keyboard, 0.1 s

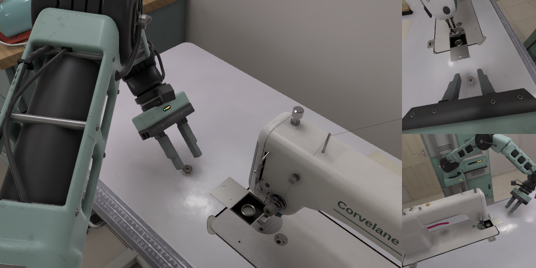R 0 585 547, 51 70 -49, -70 0 -72, 38. Camera 628, 3 69 72, 100 -5 0

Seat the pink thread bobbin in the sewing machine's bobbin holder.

> f3
